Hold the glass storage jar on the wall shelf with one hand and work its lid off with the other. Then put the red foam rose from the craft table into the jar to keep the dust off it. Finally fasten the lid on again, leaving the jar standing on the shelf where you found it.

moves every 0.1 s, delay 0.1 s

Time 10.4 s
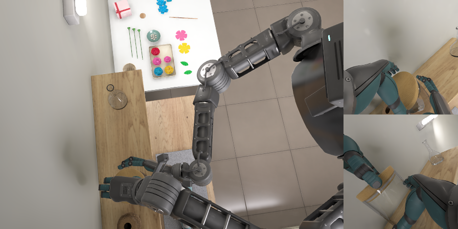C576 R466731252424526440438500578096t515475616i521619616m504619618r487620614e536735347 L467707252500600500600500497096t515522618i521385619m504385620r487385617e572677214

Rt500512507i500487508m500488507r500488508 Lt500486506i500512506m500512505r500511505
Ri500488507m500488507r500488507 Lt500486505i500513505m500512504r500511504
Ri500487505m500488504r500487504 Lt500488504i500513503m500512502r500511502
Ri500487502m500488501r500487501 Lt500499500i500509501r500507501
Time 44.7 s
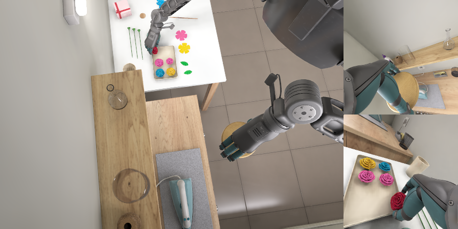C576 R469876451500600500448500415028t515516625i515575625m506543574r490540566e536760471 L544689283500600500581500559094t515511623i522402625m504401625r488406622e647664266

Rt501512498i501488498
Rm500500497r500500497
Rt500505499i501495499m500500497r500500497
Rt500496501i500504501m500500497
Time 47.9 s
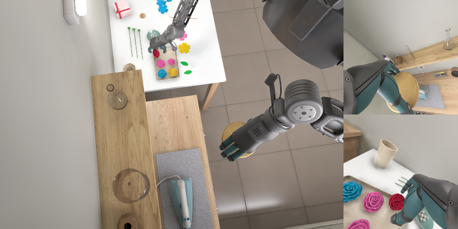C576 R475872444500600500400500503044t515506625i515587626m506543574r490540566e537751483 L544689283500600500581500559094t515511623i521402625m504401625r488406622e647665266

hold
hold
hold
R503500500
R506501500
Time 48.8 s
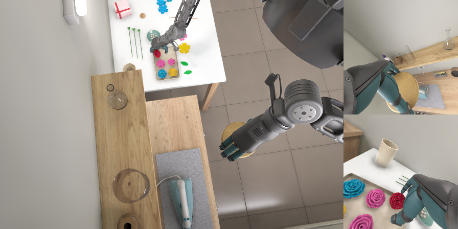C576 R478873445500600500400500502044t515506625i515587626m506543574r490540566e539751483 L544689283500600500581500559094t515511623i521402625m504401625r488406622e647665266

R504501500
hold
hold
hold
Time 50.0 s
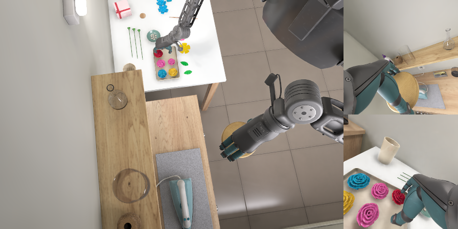C576 R483874445500600500400500502045t515506625i515588625m506543574r490540566e542752484 L544689283500600500581500559094t515511623i521402625m504401625r488406622e647665266

hold
R501501500
hold
R501500500
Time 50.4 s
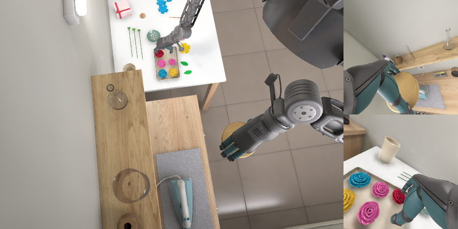C576 R484874445500600500400500502045t515506625i515588625m506543574r490540566e543752485 L544689283500600500581500559094t515511623i521402625m504401625r488406622e647665266

R501497500500502500500t501511500i501489500m500500499r500500499
R500495500500505500500t501527497i502473497m500500497r500500497e496496502
R498495500500508500500t503543490i504458490
R496496499500511500500t499492500i499508500m500500501r500500501
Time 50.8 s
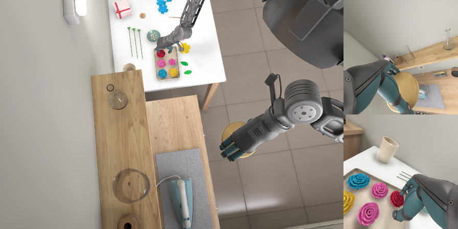C576 R484873445500600500400500507019t516523624i516570624m506543572r490540564e542752485 L544689283500600500581499559094t515511623i521402625m504401625r488406622e647665266

R495499499500515500500t499478502i498523503
R494500499500517500500 Lt499450501m501518500
R493501499500518500500
R493501500501519500500
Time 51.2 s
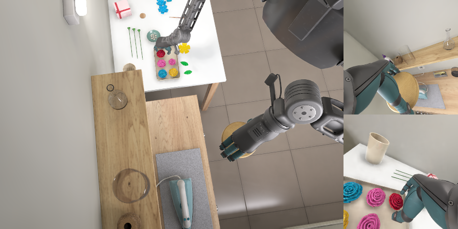C576 R482873445500600500404500529038t515510624i515584626m506543574r490540566e543754483 L544689283500600500581500559094t515511623i521402625m504401625r488406622e647665266

R494501499501519500500
R494500498500518500500
R495501499500517500500e499509487
R495501499500516500500
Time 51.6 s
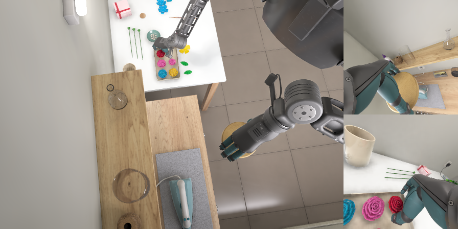C576 R480873445500600500416500554041t515508624i515585626m506543574r490540566e544759478 L544689283500600500581500559094t515511623i521402625m504401625r488406622e647665266

R496500499500511500500
R497500500500507499500
hold
R499500499500501500500
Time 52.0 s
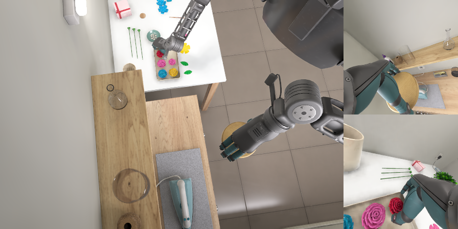C576 R478873445500600500425500566041t515508624i515585626m506543574r490540566e544761474 L544689283500600500581499559094t515511623i521402625m504401625r488406622e647664266

hold
hold
R500500500
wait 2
R501501501500498500500
R502502501500496500500 Lt501450501i498532499
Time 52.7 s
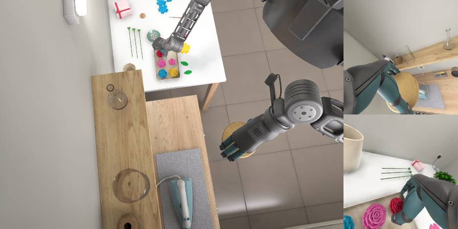C576 R478873444500600500425500566041t515508624i515585626m506543574r490540566e544762474 L544689283500600500581500559094t515511623i521402625m504401625r488406622e647664266

R504502502500494500500
R504503501500493500500
R503506501500494500500
R502509501500496500500
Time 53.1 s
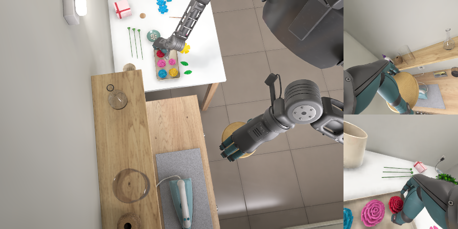C576 R479874445500600500420500560041t515508624i515585626m506543574r490540566e544761475 L544689283500600500581499559094t515511623i521402625m504401625r488406622e647664266

R501511500
R500510500500499500500
R500506499
hold
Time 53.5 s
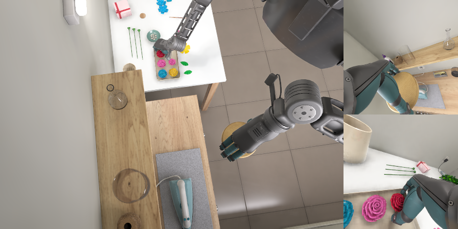C576 R480878445500600500418500557041t515508624i515585626m506543574r490540566e545763473 L544689283500600500581500559094t515511623i521402625m504401625r488406622e647664266

hold
R500501500t500506500i500495500
Ri500490500
R499501500i500495500
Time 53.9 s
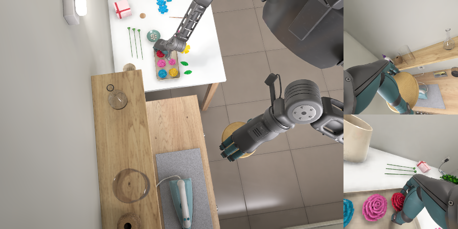C576 R480879445500600500417500556037t515511624i515582626m506543574r490540566e545763472 L544689283500600500581500559094t515511623i521402625m504401625r488406622e647664266

Rt500504500i500495500
hold
Rt500503500
Rt500501500i500497499
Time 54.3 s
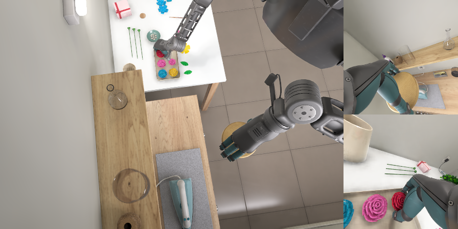C576 R480879445500600500417500556029t515515624i515576626m506543574r490540566e545763472 L544689283500600500581500559094t515511623i521402625m504401625r488406622e647664266

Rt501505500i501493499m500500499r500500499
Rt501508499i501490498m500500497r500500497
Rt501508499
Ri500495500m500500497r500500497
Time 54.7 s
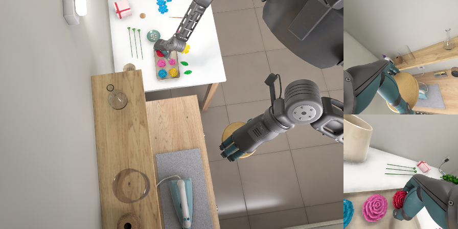C576 R480879445500600500417500556022t515520624i516569624m507543572r490541564e545763472 L544689283500600500581500559094t515511623i521402625m504401625r488406622e647664266

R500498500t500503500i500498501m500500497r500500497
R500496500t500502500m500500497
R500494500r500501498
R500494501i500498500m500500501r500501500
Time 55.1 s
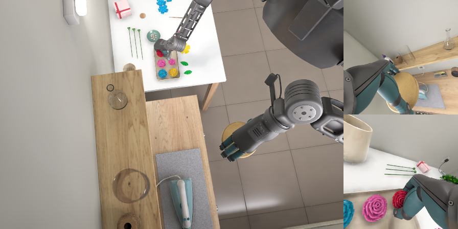C576 R480878445500600500417500556019t516521624i516568625m507543568r490541561e545763473 L544689283500600500581500559094t515511623i521402625m504401625r488406622e647664266

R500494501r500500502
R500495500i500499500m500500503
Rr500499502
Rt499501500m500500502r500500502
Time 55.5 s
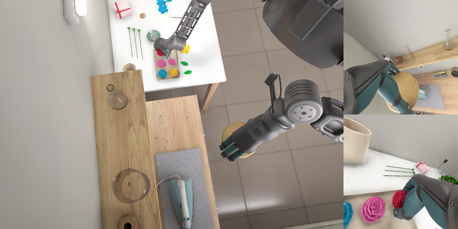C576 R480876445500600500417500556019t516521624i515568625m507543570r490541562e545761475 L544689283500600500581500559094t515511623i521402625m504401625r488406622e647664266

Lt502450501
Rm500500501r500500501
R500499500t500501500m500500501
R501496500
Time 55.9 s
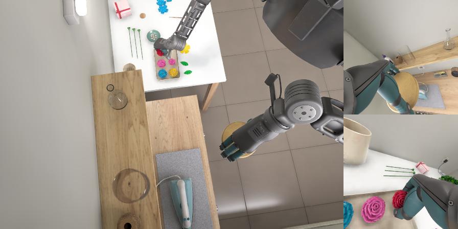C576 R480876445500600500417500556019t515521624i516568625m507543571r490541564e544761475 L544689283500600500581500559094t516511623i521402625m504401625r488406622e647664266

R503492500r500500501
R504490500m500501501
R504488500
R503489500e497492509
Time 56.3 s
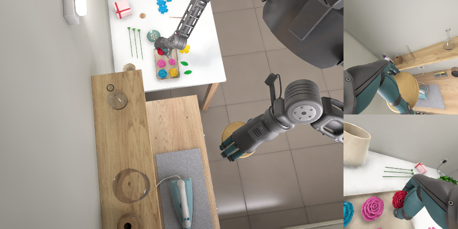C576 R481872445500600500417500556019t515521624i516568625m507543572r490541565e545760477 L544689283500600500581499559094t516511623i521402625m504401625r488406622e647664266

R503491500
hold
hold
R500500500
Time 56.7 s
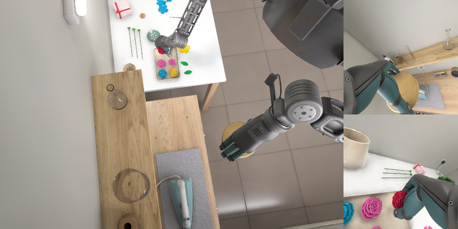C576 R482869445500600500417500556020t515521624i516568625m507544572r490541565e544757480 L544689283500600500581499559094t516511623i521402625m504401625r488406622e647664266

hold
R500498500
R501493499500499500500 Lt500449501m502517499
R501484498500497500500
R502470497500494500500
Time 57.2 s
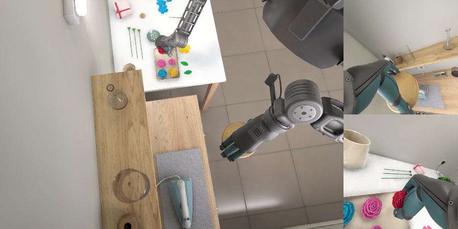C576 R482867445500600500417500556020t515521624i516568625m507544572r490541565e544756481 L544689283500600500581500559094t515511623i521402625m504401625r488406622e647664266

R503459496500493500500
R504454496500492500500e487463525
R503455495500492500500e483461522
R503465495500493500500e486469515
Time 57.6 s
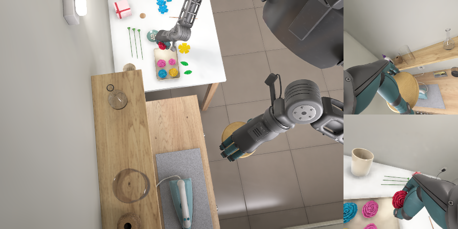C576 R484850443500600500411500546019t515521624i516568625m507544572r490541565e541745490 L544689283500600500581500559094t515511623i521402625m504401625r488406622e647664266

R503478496500496500500e491479509
R502490498500498500500
hold
hold
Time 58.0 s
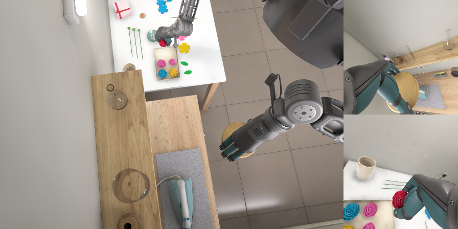C576 R484842441500600500409500541019t515521624i516568625m507544572r490541565e536735495 L544689283500600500581500559094t515511623i521402625m504401625r488406622e647664266

hold
R500494496500499500500
R501487491500498500500
R502476482500496500500
R503468475500494500500
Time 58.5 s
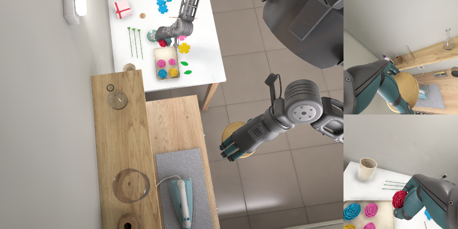C576 R485839440500600500408500540019t515521624i516568625m507544572r490541565e535734495 L544689283500600500581500559094t515511623i521402625m504401625r488406622e647664266

R504461470500493500500
R504459468500493500500e482482498 Lt499449501
R504458467500493500500
R504457467500493499500
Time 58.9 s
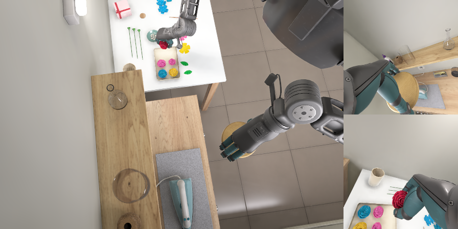C576 R487824428499600500405499531019t515521624i516568625m507544572r490541565e530727495 L544689283500600500581499559094t515511623i521402625m504401625r488406622e647664266

R505458467500493499500
R505458467500492500500e486493493
R504457467500492500500e486495492
R504457467500493500500e488501491
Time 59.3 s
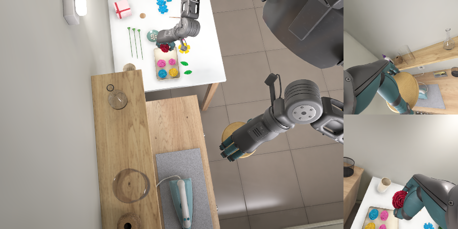C576 R489806414500600500402500521019t515521624i516568625m507544572r490541565e524723493 L544689283500600500581499559094t514511623i521402625m504401625r488406622e647664266

R504458466500493500500
R505458466500492500500
R505458467500492500500
R504458467499492500500
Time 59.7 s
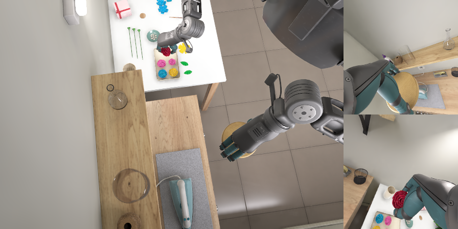C576 R491787400500600501400499510019t515521624i516568625m507544572r490541565e519726488 L544689283500600500581500559094t514511623i521402625m504401625r488406622e647664266

R505458466499493499500
R505457466500493499500
R505457466500492500500
R504458467500492500500
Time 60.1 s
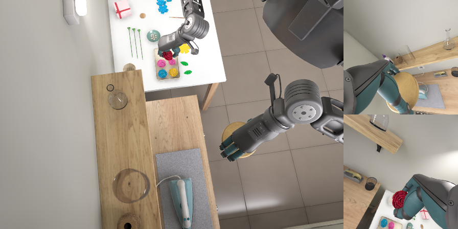C576 R493769386500600500400500499019t515521624i516568625m507544572r490541565e515737476 L544689283500600500581500559094t514511623i521402625m504401625r488406622e647664266

R503462470500493500500e479508458
R503466473500494500500e472486466
R503468475500495500500e467466474
R503466475500495500500e468457476 Lt501449501m501517499
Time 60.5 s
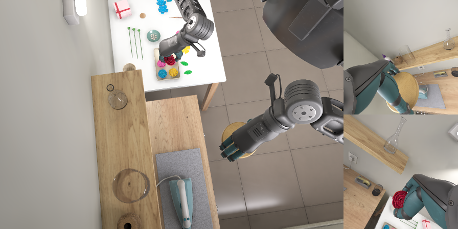C576 R495753373500600500401500488019t515521624i516568625m507544572r490541565e506739459 L544689283500600500581499559094t514511623i521402625m504401625r488406622e647665266

R503465473499494500500e473458475
R502462471499493500500e477460473
R501459468500493500500e480463468
R498457465500492500500e485467465
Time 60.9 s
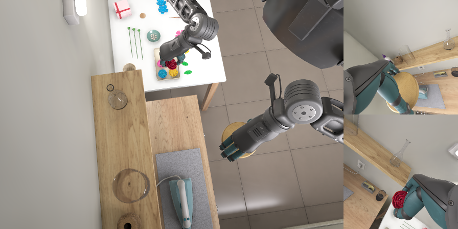C576 R496737360500600500402500479019t515521624i516568625m507544572r490541565e492718443 L544689283500600500581499559094t515511623i521402625m504401625r488406622e647665266

R495458464499492500500e489466468
R490461464499492500500e492461474
R485462465500492500500e495458477
R479464465500492500500e498459481 Le500498501
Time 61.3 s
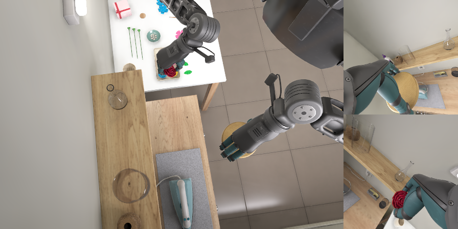C576 R494722347500600500405500469019t515521624i516568625m507544572r490541565e489707433 L544689283500600500581500559094t515511623i521402625m504401625r488406622e647664266

R475467465499492500500e500468481
R470471467499493501500e501481480
R466473467499493501500e502488477
R463476468499493500500e503490476
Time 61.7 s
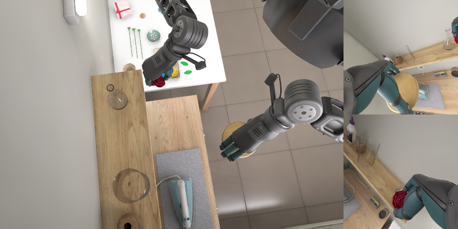C576 R483706330500600501409500458019t515521624i516568625m507544572r490541565e489692422 L544688283500600500581500559094t515511623i521402625m504401625r488406622e647663266

R462478469499493500500e505488473
R463479470500494501500e507488472
R466481473500494501500e507488473
R473485478499495501500
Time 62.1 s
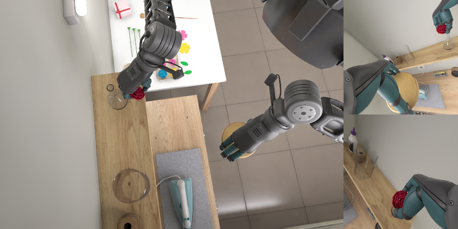C576 R469698318501600501413501450019t515521624i516568625m507544572r490541565e491688413 L544689283500600500581499559094t515511623i521402625m504401625r488406622e647665266

R481491486499497501500 Lt502449501
R491497493
R497498497
hold
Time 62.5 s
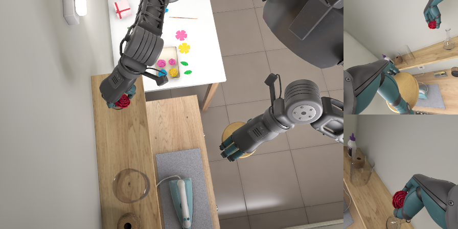C576 R461693312500600500416500446019t515521624i516568625m507544572r490541565e493684406 L544689283500600500581499559094t515511623i521402625m504401625r488406622e647664266

hold
hold
B503504499
B510514497
B518526494
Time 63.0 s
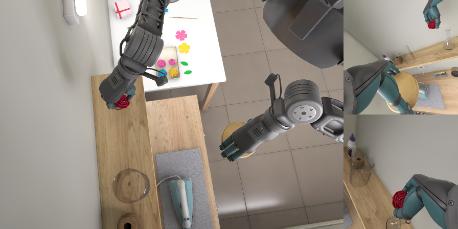C576 R460693311500600500416500446019t515521624i516568625m507544572r490541565e493685405 L544689282500600500581499559094t515511623i521402625m504401625r488406622e647664266

B525536492
B530544490
B533550488
B535553488
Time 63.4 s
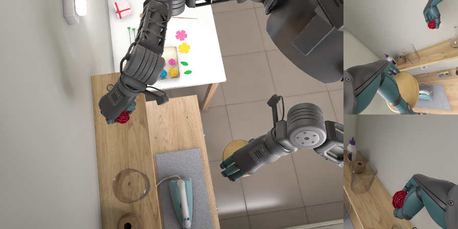C576 R461693298500600500415500448019t515521624i516568625m507544572r490541565e496685391 L544689267500600500582500557094t515511623i521402625m504401625r488406622e647664248

B534552488
B531549489
B526542490
B520533493
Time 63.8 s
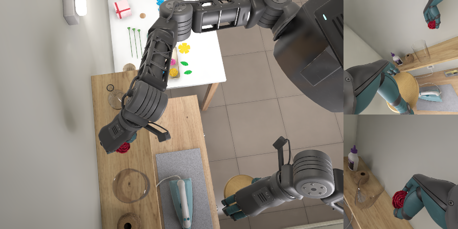C576 R462693278500600500413500451019t515521624i516568625m507544572r490541565e501685370 L544689244500600500584500554094t515511623i521402625m504401625r488406622e646664222

B513522495
B506511498
hold
hold
